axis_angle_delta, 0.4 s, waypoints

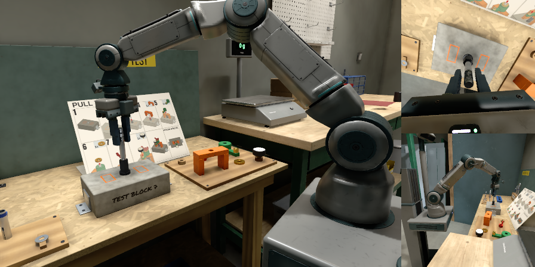R 606 230 165, 2 -1 -100, 17 -98 1, 28. Base. Camera -7 603 355, 62 -74 -25, -77 -64 -2

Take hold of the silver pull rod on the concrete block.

position: 0.0 -0.1 0.0; rotation: 0.00 0.01 1.00 13.2
base: 0.0 0.0 0.0
